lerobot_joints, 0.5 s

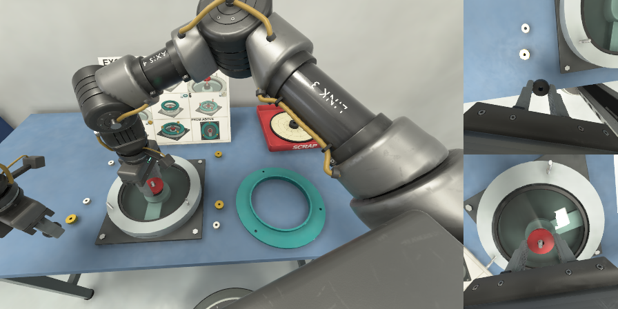R joints 110 -10 -113 86 -64 21 -52, 486 55 69, 0 0 -100, -86 51 0, 50. L joints 117 41 -116 127 -72 11 131, 432 277 93, 0 0 -100, -67 -74 0, 30. Torso joints 653. Base. Camera 123 -30 527, 62 -26 -74, -39 -92 0
{"right_j1.pos": 110.1, "right_j2.pos": -10.3, "right_j3.pos": -113.5, "right_j4.pos": 86.5, "right_j5.pos": -63.9, "right_j6.pos": 21.2, "right_j7.pos": -51.8, "right_grip.pos": 45, "left_j1.pos": 116.9, "left_j2.pos": 41.4, "left_j3.pos": -116.1, "left_j4.pos": 127.3, "left_j5.pos": -71.8, "left_j6.pos": 11.0, "left_j7.pos": 130.7, "left_grip.pos": 27, "t1.pos": 652.7, "forward.pos": 0.0, "left.pos": 0.0, "turn_left.pos": 0.0}

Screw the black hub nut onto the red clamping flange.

{"right_j1.pos": 110.0, "right_j2.pos": -10.3, "right_j3.pos": -113.5, "right_j4.pos": 86.4, "right_j5.pos": -63.8, "right_j6.pos": 21.2, "right_j7.pos": -51.8, "right_grip.pos": 37, "left_j1.pos": 118.1, "left_j2.pos": 42.5, "left_j3.pos": -115.1, "left_j4.pos": 127.8, "left_j5.pos": -73.2, "left_j6.pos": 13.0, "left_j7.pos": 142.6, "left_grip.pos": 0, "t1.pos": 652.6, "forward.pos": 0.0, "left.pos": 0.0, "turn_left.pos": 0.0}
